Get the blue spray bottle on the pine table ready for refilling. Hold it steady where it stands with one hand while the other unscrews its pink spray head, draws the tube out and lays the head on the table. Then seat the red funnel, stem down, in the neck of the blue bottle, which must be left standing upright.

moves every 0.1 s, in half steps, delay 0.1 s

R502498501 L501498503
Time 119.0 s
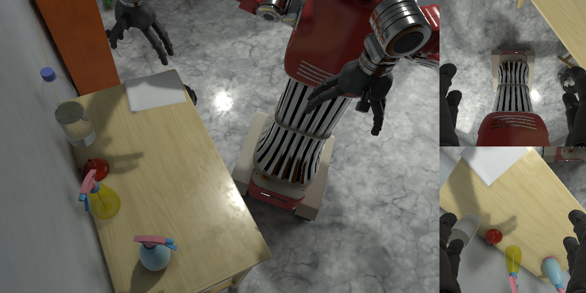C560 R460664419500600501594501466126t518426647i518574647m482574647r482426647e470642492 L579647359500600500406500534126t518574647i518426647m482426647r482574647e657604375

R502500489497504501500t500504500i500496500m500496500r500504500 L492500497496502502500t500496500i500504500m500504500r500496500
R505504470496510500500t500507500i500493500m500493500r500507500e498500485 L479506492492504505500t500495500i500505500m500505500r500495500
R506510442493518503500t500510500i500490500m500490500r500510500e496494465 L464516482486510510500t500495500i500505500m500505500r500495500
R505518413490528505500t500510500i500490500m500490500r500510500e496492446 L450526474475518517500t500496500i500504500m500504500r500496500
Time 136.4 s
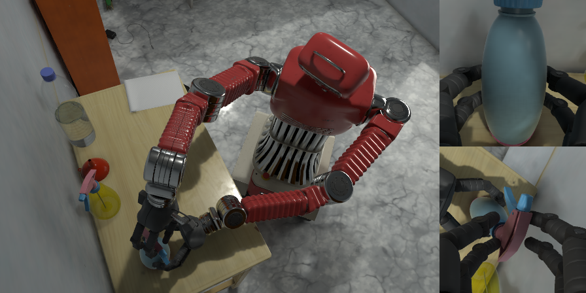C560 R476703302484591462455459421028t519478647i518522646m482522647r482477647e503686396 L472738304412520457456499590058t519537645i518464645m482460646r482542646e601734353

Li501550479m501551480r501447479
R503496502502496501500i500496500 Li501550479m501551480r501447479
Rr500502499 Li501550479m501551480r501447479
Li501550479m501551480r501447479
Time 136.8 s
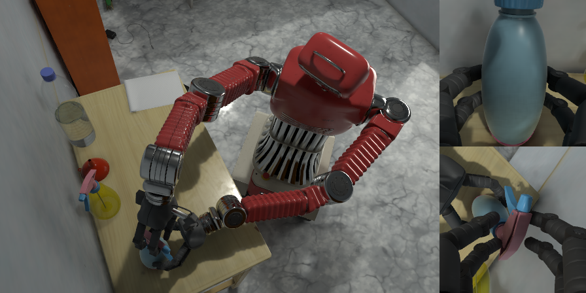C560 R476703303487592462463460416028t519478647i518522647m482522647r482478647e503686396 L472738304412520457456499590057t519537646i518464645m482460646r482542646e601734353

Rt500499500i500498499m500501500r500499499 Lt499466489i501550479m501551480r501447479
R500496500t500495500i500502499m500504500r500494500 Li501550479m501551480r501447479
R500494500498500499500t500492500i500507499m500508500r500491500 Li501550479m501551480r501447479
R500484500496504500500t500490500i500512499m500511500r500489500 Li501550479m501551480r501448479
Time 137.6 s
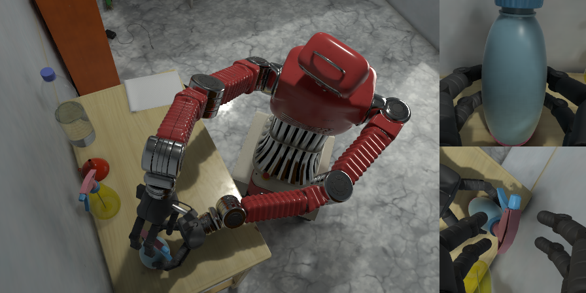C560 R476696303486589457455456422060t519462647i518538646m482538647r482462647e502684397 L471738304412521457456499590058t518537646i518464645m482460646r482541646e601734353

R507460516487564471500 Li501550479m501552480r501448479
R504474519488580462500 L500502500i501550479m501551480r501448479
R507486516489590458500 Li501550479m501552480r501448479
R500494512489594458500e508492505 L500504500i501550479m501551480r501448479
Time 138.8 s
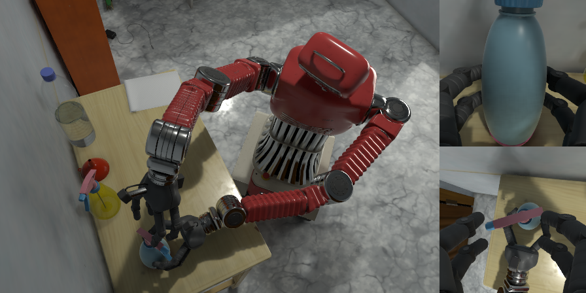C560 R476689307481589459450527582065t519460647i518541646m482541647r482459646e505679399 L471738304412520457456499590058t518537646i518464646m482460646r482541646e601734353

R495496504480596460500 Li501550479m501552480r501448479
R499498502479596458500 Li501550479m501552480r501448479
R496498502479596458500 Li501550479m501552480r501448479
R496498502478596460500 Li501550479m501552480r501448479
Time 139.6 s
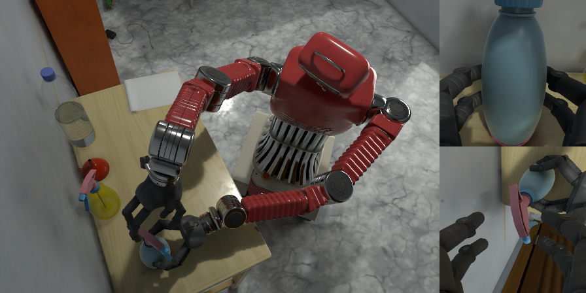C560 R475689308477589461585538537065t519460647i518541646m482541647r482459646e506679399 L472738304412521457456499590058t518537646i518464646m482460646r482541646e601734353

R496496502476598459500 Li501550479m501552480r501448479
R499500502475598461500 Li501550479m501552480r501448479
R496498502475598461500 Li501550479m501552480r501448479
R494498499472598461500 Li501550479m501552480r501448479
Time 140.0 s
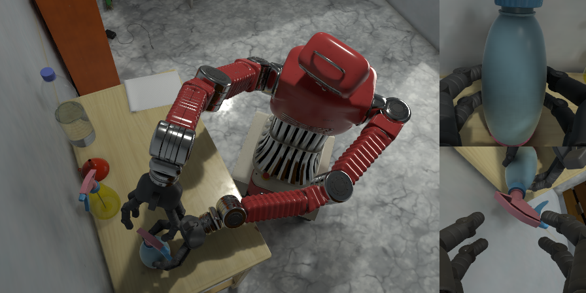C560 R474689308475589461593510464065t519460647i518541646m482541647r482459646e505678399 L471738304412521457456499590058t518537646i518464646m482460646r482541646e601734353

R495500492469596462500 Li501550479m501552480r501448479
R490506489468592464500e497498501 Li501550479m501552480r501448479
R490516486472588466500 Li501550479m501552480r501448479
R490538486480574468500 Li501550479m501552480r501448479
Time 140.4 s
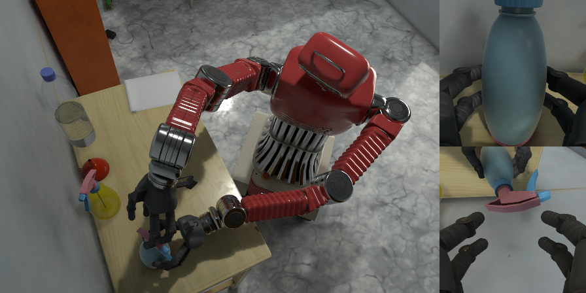C560 R472690306472587460546476415065t519460647i518541646m482541647r482459646e506678399 L472738304412521457456499590058t518537646i518464646m482460646r482541646e601734353

R489558488490556470500 Li501550479m501552480r501448479
R496554495499532478500 Li501550479m501552480r501448479
R506538501506514487500t500502500i500498501m500498500r500502500 L501504498i501550479m501552480r501448479
R510514511509496494500t500505500i500495501m500495500r500505500 Li501550479m501551480r501448479
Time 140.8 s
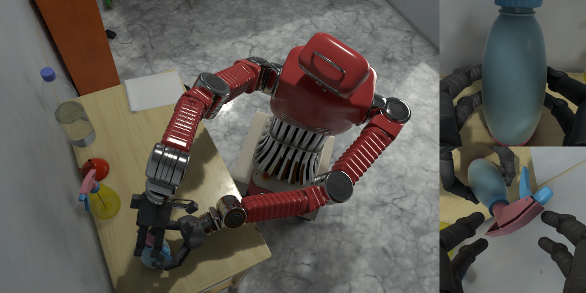C560 R471701304475590465509467406065t519460647i518541646m482541647r482459646e505683397 L471738304412521457456499590058t518537646i518464646m482460646r482541646e601734353

R511500512510482499500t500509500i500491500m500491500r500509500 Li501550479m501552480r501448479
R511494509510464506500t500511500i500489500m500489500r500511500 Li501550479m501552480r501448479
R506492506509448513500t500511500i500500499m500488500r500512500 Li501550479m501552480r501448479
R500490507511434516500t500506500i500502500m500489500r500511500 Li501550479m501552480r501448479
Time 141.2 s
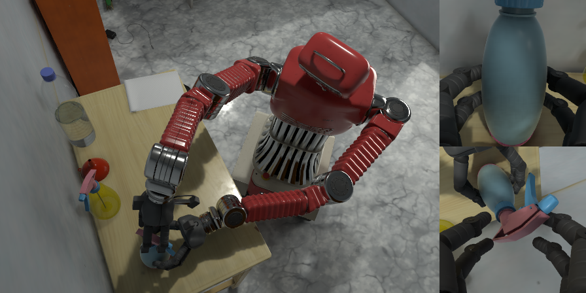C560 R473702306479592468526473407050t519470647i518536647m482532647r482469647e505683396 L472738304412520457456499590057t518537646i518464645m482460646r482541646e601734353

R499488509513426520500t500506500m500494500r500505500 Li501550479m501552480r501448479
R500488507513420525500t500502500i500499500m500499500 Li501550479m501552480r501448479
R496490507514414527500t500510497i500484497m500487496r500512496 Li501550479m501552480r501448479
R491492506516410531500t500521491i500464489m500470486r500529487 Li501550479m501552480r501448479
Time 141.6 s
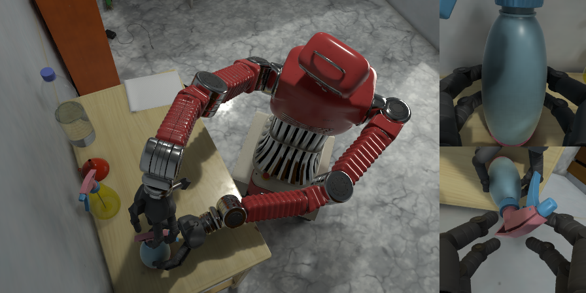C560 R473700307483593466568487428047t519476647i518539647m482524647r482476647e503683398 L472738304412520457456500590057t518537646i518464645m482460646r482541646e602734353

R492494505517410534500t500531483i500449477m500456473r500543474 Li501550479m501552480r501448479
R490494505514410535500t500523487i500459481m500468479r500532480 Li501550479m501551480r501448479
R488494504513406536500t500485507i500503505m500518508r500483508 Li501550479m501551480r501448479
R489494503514406537500t500482507i500505506m500519508r500482508 Li501550479m501551480r501448479
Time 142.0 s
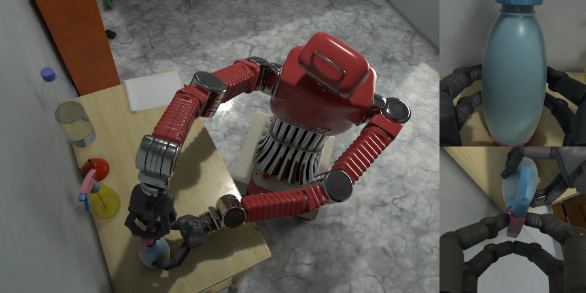C560 R472700308484593466598512486010t519491641i518518642m482504639r482495639e503683398 L471738304412521457456500590058t518538646i518464646m482460646r482541646e601734353

R487496501516408538500t499481506i500506506 Li501550479m501552480r501448479
R487502494513408539500t500493501i500504503 Lt500466490i501550479m501552480r501448479
R485504490512406541500t500502499 Li501550479m501551480r501448479
R487502490512406541500t500505499m500501500r500499500 Li501550479m501551480r501448479
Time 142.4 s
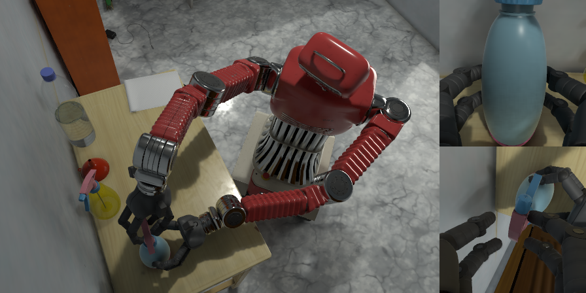C560 R470699308483591463571537559035t518473647i518525648m482522646r482478647e502683398 L471738304412521457456499590058t519537646i518464646m482460646r482541646e601734353

R493504489516404543500i500498500 Li501550478m501552479r501448478
R496506488516402546500m500499500r500501500 Li501550478m501552479r501448478
R499506487518400547500i500497499 Li501550478m501552479r501448478
R500508488519402552500i500496498 Li501550479m501552480r501448479
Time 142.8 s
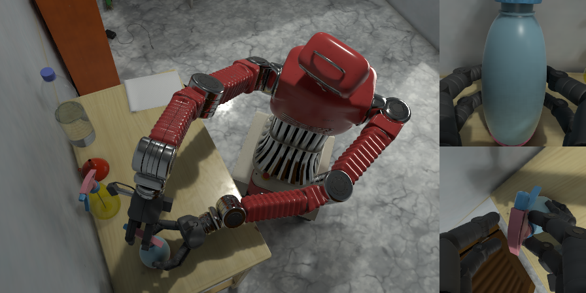C560 R468701305481590461502540592032t518478647i518526649m482523646r482477647e501685398 L471738304412521457456499590057t519537646i518464646m482460646r482541646e601734353

R506508487517408556500i500495498 Li501550479m501552480r501448479
R505508489514420553500e467496534 Li501550479m501552480r501448479
R505506489510434549500i500499499e469496530 Li501550478m501552479r501448478
R506504490507448542500 Li501550478m501552479r501448478
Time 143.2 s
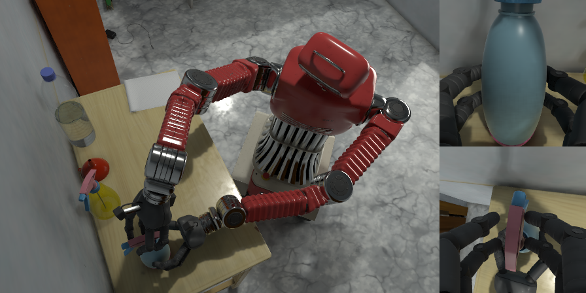C560 R469703302472586457435516574027t518478647i518521647m482522646r482478646e497685401 L471738304412521457456499590057t519537646i518464646m482460646r482541646e601734353

R505502492504462531500i500501500 Li501550478m502552479r502448478
R503498495503478518500 Li502550479m502552480r502448479
Li502550479m502552480r502448479
Li502550479m502552480r502448479
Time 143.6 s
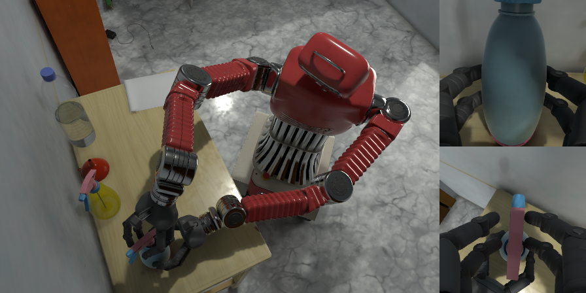C560 R470703300466581452418499557028t518478647i518522647m482522646r482478646e493685405 L471738304412521457456499590057t519537646i518464646m482460646r482541646e601734353

R502498501 Li502550478m502552479r502448478
Li502550478m502552479r502448478
Li502550479m502552480r502448479
R496496502500510500500 Li502550479m502552480r502448479
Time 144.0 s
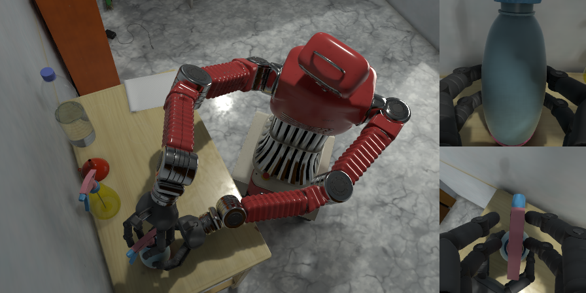C560 R470703300466581452418499557028t518478647i518522647m482522646r482478646e493685405 L471738304412521457456499590057t519537646i518464646m482460646r482541646e601734353

R495496504500518500500t500502500i500498500m500499500r500501500 Li502550479m502552480r502448479
R498496503500514500500t500505500i500495500m500495500r500505500 Li502550478m502552479r502448478
Rt500505500i500495500 Li502550478m502552479r502448478
Rt500505500i500495500m500495500r500505500 Li502550479m502552480r502448479
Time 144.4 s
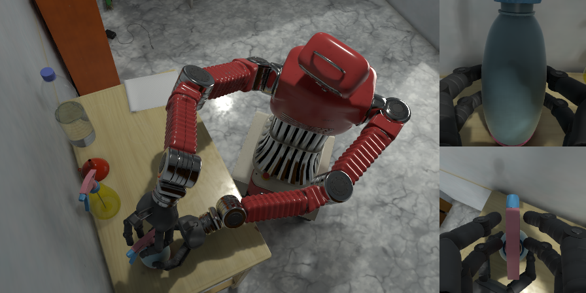C560 R469703301462581455423500564022t518481647i518519647m482520646r482480647e494684404 L471738304412521457456499590057t519537646i518464646m482460646r482541646e601734353

R500498500t500505500i500495500m500495500r500505500 Li502550479m502552480r502448479
Rt500505500i500495500m500495500r500505500 Li502550479m502552480r502448479
Rt500505500i500495500m500495500r500505500 Li502550478m502552479r502448478
Rt500507497i500489496m500490496r500510496 Li502550478m502552479r502448478
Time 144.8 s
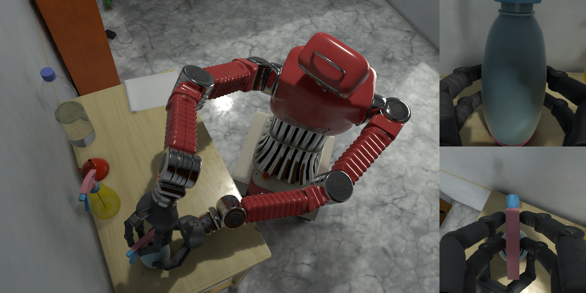C560 R469703301462581455423500564013t518486647i518515647m482516647r482484647e494684404 L471738304412521457456499590057t519537646i518464646m482460646r482541646e601734353

Rt500520489i500470483m500471484r500529484 Li502550479m502552480r502448479
Rt500532479i500456467m500456468r500544468 Li502550479m502552480r502448479
R500498500500498500500t500534477i500453464m500454465r500546465 Li502550479m502552480r502448479
R502496501500488500500m500455466r500545466 Li502550479m502552480r502448479
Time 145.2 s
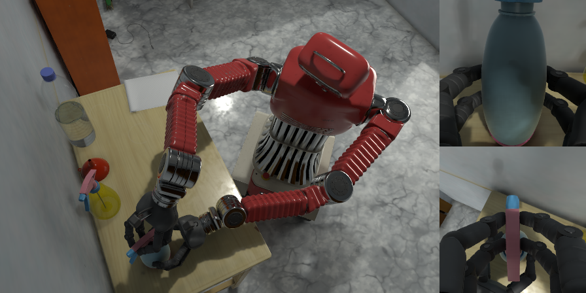C560 R469703301462581455423499564009t518488646i518513646m482513645r482487645e494684404 L471738304412521457456499590057t519537646i518464646m482460646r482541646e601734353

R502494501500478500500r500544467 Li502550478m502552479r502448478
R502490501500478500500 Li502550478m502552479r502448478
R502486501500480500500 Li502550479m502552480r502448479
Li502550479m502552480r502448479
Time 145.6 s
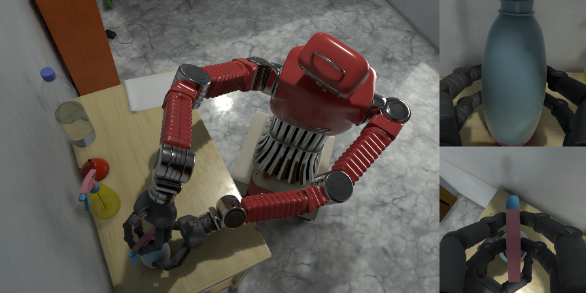C560 R469702301468581451416499554008t518488645i518513646m482513645r482488645e492685406 L471738304412521457456499590057t519537646i518464646m482460646r482541646e601734353

Li502550479m502552480r502448479
Li502550479m502552479r502448479
Li502550478m502552479r502448478
Li502550479m502552480r502448479
Li502550479m502552480r502448479
R500498500 Li502550479m502552480r502448479
R501500498 Li502550478m502552479r502448478
Li502550479m502552479r502448479
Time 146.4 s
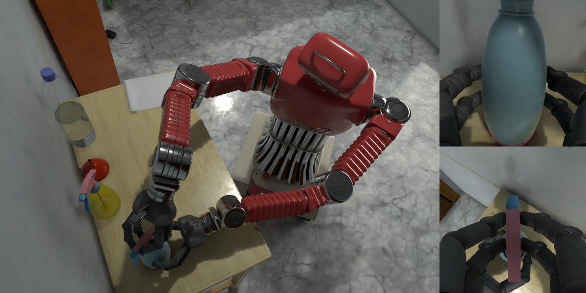C560 R469701300470581450413499550008t518488645i518513646m482513645r482488645e492685406 L471738304412521457456499590057t519537646i518464646m482460646r482541646e601734353

Li502550479m502552480r502448479
Li502550479m502552480r502448479
Li502550478m502552479r502448478
R500488500 Li502550479m502552479r502448479
R500468500 Li503550479m503552480r503448479
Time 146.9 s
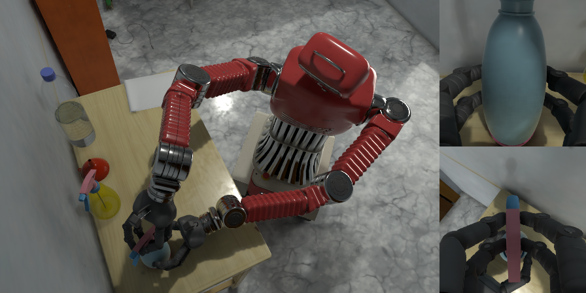C560 R470701300470581450413499550008t518488645i518513646m482513645r482488645e492685406 L471738304412521457456499590057t519537646i518464646m482460646r482541646e601734353

R501438503497500501500 Li503550479m503552480r503448479
R504412509493500503500 Li503550478m503552479r503448478
R508396517489500507500 Li503550479m503552479r503448479
R515392526485500509500 Li503550479m503552479r503448479
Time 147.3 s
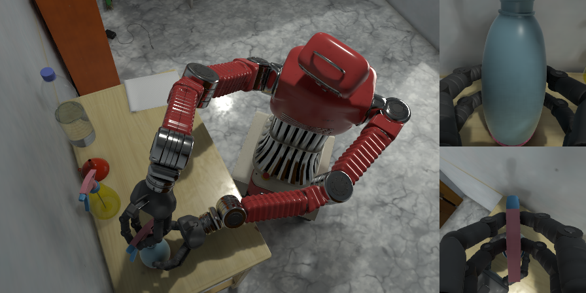C560 R470687301469579447413500550008t518488645i518513646m482513645r482488645e498681404 L471738304412521457456499590057t519537646i518464646m482460646r482541646e601734353

R518396532485500509500 Li503550479m503552480r503448479
R519400533485500509500t501532479i500454464r500543468 Li503550479m503552480r503448479
R516416527490500505500 Li503550479m503552479r503448479
R508434517 Li503550479m503552479r503448479
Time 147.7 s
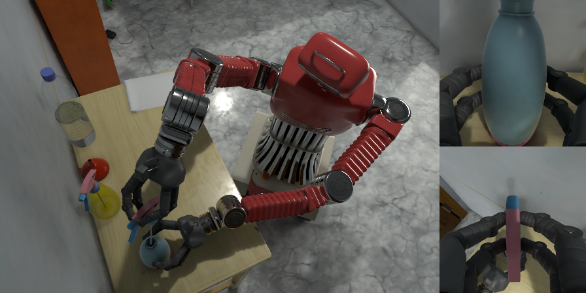C560 R474666307464570439413499550009t518488645i518513646m482513645r482488645e500672409 L471738304412521457456499590057t519537646i518464646m482460646r482541646e601734353

R500452519498502496500 Li503550479m503552479r503448479
R490472531499506487500 Li503550479m503552479r503448479
R472492556499514471500 Li503550478m503552479r503448478
R459518573499522452500 Li503550479m503552479r503448479
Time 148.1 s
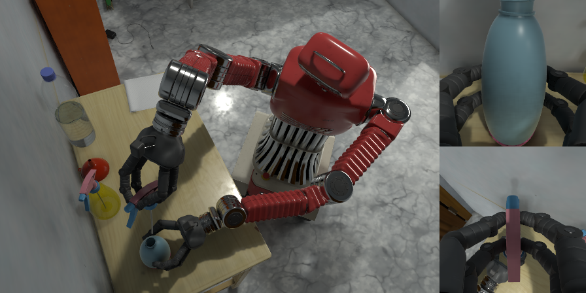C560 R473657313467572439415506553009t519488645i518513646m482513645r482488645e505668409 L472738304412521457456499590057t519537646i518464646m482460646r482541646e601734353

R450540584500530443500 Li503550479m503552479r503448479
R447556592501534442500 Li503550479m503552479r503448479
R457568591500538443500e403542588 Li503550479m503552479r503448479
R462576587499540445500e406558590 Li503550479m503552479r503448479
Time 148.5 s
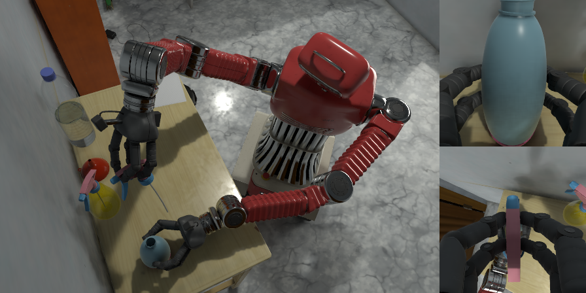C560 R463667331485581444438537570008t519488645i518513646m482513645r482488645e490672421 L471738304412521457456499590057t519537646i518464646m482460646r482541646e601734353

R469582584499540445500e413576587 Li503550479m503552479r503448479
R476588580496540446500e417594580 Li503550479m503552479r503448479
R483592577494540445500 Li503550479m503552479r503448479
R489592571493538444500 Li503550479m503552479r503448479
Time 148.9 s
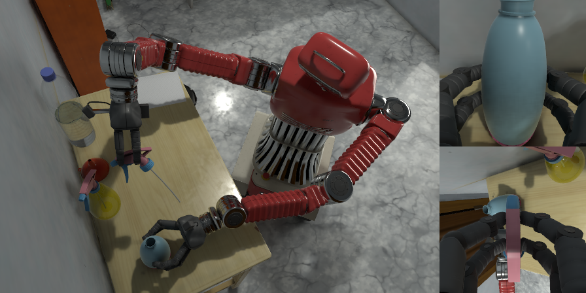C560 R457686349501583444480555581008t519488645i518513646m482513645r482488645e471688440 L471738304412521457456499590057t519537646i518464646m482460646r482541646e601734353

R497594564492534441500 Li503550479m503552479r503448479
R503598559492532438500 Li503550479m503552479r503448479
R510596551493528439500 Li503550479m503552479r503448479
R516594543494522437500 Li503550479m503552479r503448479
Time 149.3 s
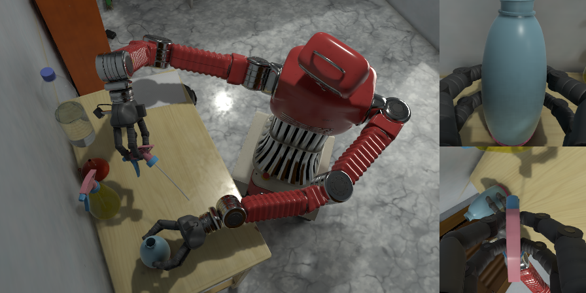C560 R458707362520574436527558577008t519488645i518513646m482513645r482488645e461709462 L471738304412521457456499590057t519537646i518464646m482460646r482541646e601734353

R522594537495518436500 Lt499466490i503550479m503552479r503448479
R525598532497516432500 Li503550479m503552479r503448479
R527596524498510440500 Li503550479m503552479r503448479
R525590516499506452500 Li503550479m503552479r503448479
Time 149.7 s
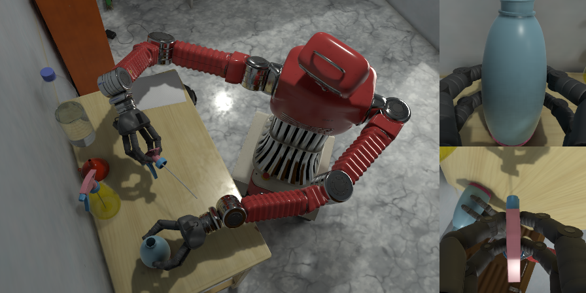C560 R464727369543557430560539569008t519488645i518513646m482513645r482488645e461724481 L471738304412521457456499590057t519537646i518464646m482460646r482541646e601734353

R520574510501502468500 Li503550479m503552479r503448479
R508550505 Li503550479m503552479r503448479
R503530502 Lt499466489i503550479m503552479r503448479
R500520500500500500500 Li503550479m503552479r503448479
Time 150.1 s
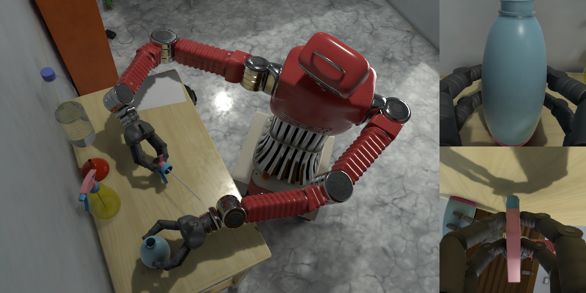C560 R467741371552548430568526569008t519488645i518513646m482513645r482488645e463728489 L471738304412521457456499590057t519537646i518464646m482460646r482541646e601734353

R500514500 Li503550479m503552479r503448479
Li503550479m503552479r503448479
Li503550479m504552479r503448479
Li504550479m504552479r504448479
Li504550479m504552479r504448479
Li504550479m504552479r504448479
R499500502 Li504550479m504552479r504448479
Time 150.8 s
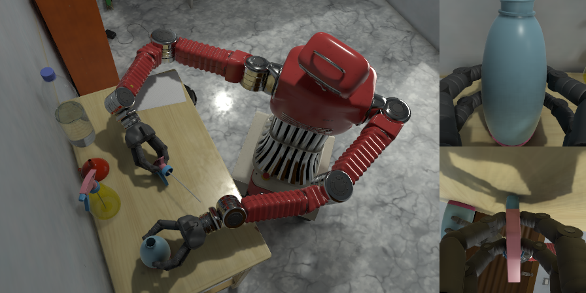C560 R467744371552548430568526569008t519488645i518513646m482513645r482488645e464728489 L471738304412521457456499590057t519537646i518464646m482460646r482541646e601734353

R499502502t500518491i500472485m500474486r500525487 Li504550479m504552479r504448479
R500500500t500501500i500499500m500499500r500501500 Li504550479m504552479r504448479
Rt500499500i500500501m500500501r500500501 Li504550479m504552479r504448479
Ri500501500m500501500r500500499 Li504550479m504552479r504448479
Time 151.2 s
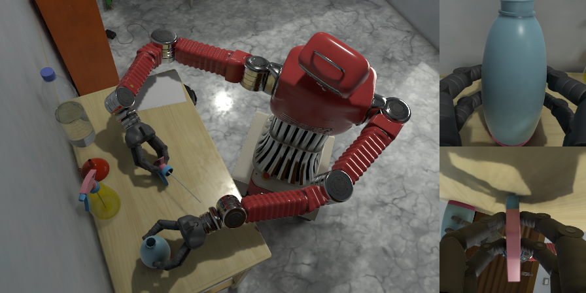C560 R467744371552548430568526568011t518487646i518514646m482515646r482486646e464728489 L472738304412521457456499590057t519537646i518464646m482460646r482541646e601734353

Rt500500499r500501499 Li504550479m504552479r504448479
Rt500500499i500500499m500500499r500500499 Li504550479m504552479r504448479
Rt500496499i500504499m500503499r500496499 Li504550479m504552479r504448479
Rt500490500i500510500m500509500r500491500 Li504550479m504552479r504448479
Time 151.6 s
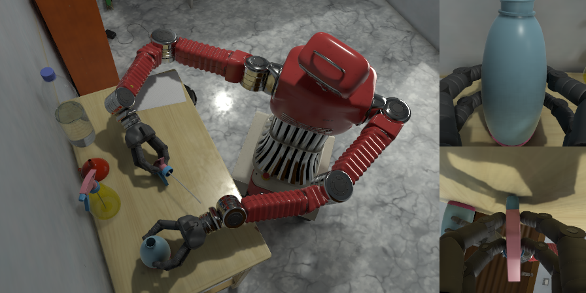C560 R467744371552548430568526569014t518485646i518516646m482516646r482485646e464728489 L472738304412521457456499590057t519537646i518464646m482460646r482541646e601734353

Rt500486501i500513500m500513500r500487501 Li504550479m504552479r504448479
Rt500487501i500513501m500513501r500487501 Li504550479m504552479r504448479
R501496506t500488501i500512501m500512501r500488501 Li504550479m504552479r504448479
R501494513t500489500i500511500m500512500r500488500 Li504550479m504552479r504448479
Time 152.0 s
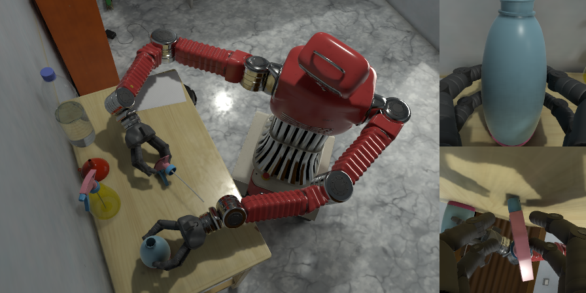C560 R467744371552548430568526569042t518471646i518529647m482529646r482472646e464728489 L472738304412521457456499590057t519537646i518464646m482460646r482541646e601734353

R500494519t500489500i500511500m500512500r500488500 Li504550479m504552479r504448479
R498496522t500489500i500512500m500512500r500488500e507510516 Li504550479m504552479r504448479
R495496527t500489500i500512500m500512500r500488500e507514516 Li504550479m504552479r504448479e498508499
R487494532t500489500i500512500m500512500r500488500 Li504550479m504552479r504448479
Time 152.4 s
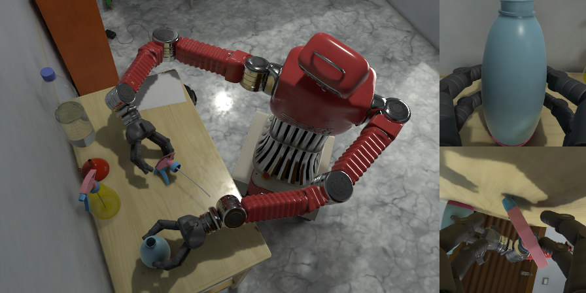C560 R467744375552548430568526568069t518457646i518542647m482543647r482458647e465729492 L472738304412521457456499590057t519537646i518464646m482460646r482541646e601734353

R480486532m500508500 Li504550479m504552479r504448479
R475478532 Li504550479m504552479r504448479
R476470523502500515500 Li504550479m504552479r504448479
R482468506504500543500 Li504550479m504552479r504448479
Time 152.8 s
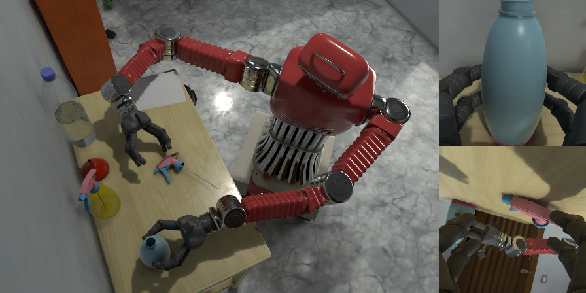C560 R463741382551549430568527568087t518448646i518552647m482552647r482449647e466731495 L471738304412521457456499590057t519537646i518464646m482460646r482541646e601735353

R487472494507500561500 Li504550479m504552479r504448479
R488474493507498568500 Li504550479m504552479r504448479
R486478492510494567500 Li504550479m504552479r504448479
R485480490514488565500 Li504550479m504552479r504448479
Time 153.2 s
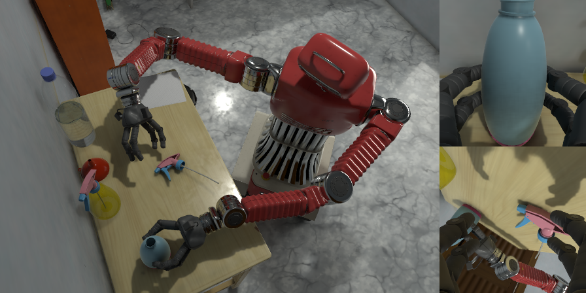C560 R459736381526569433549551571088t518448646i518552647m482552647r482448647e465729493 L471738304412521457456499590057t519537646i518464646m482460646r482541646e601735353

R481484493514484565500 Li504550479m504552479r504448479
R479486496512478564500 Li504550479m504552479r504448479
R477486500510476563500 Li504550479m504552479r504448479
R472488504507476564500 Li504550479m504552479r504448479
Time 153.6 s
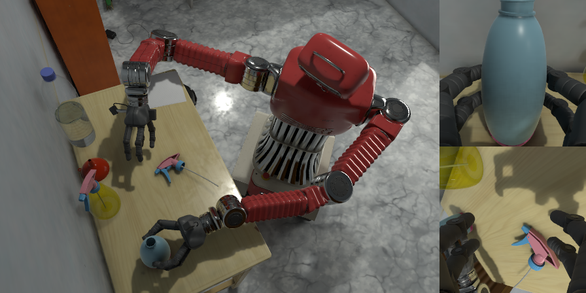C560 R454733380498580441512559580088t518448646i518552647m482552647r482448647e463726487 L471738304412521457456499590057t519537646i518464646m482460646r482541646e601735353

R468490506505476564500 Li504550479m504552479r504448479
R469492509502478565500 Li504550479m504552479r504448479
R470492510501482567500 Li504550479m504552479r504448479
R468496513501486567500e512518533 Li504550479m504552479r504448479e499504502
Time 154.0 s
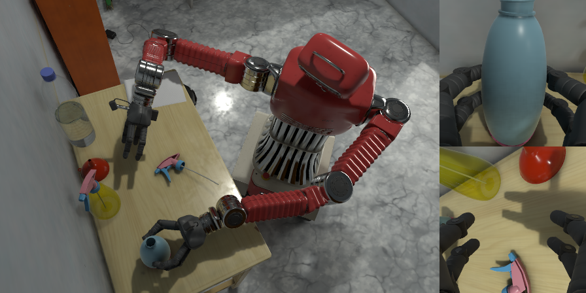C560 R446731381469574440470552580088t518448646i518552647m482552647r482448647e463726488 L471738304412521457456499590057t519537646i518464646m482460646r482541646e601735353

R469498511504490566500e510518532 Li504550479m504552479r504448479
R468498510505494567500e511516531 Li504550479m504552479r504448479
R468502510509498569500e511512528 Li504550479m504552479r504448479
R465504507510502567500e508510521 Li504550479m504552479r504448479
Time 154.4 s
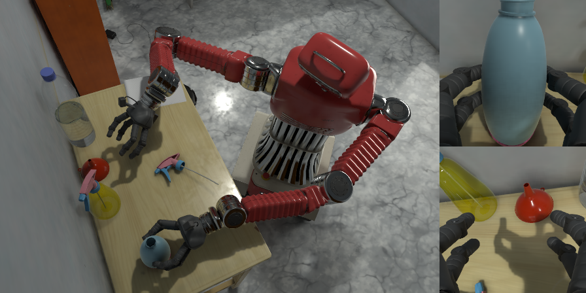C560 R438730383442553439444528578088t518448646i518552647m482552647r482448647e466729494 L471738304412521457456499590057t519537646i518464646m482460646r482541646e601734353

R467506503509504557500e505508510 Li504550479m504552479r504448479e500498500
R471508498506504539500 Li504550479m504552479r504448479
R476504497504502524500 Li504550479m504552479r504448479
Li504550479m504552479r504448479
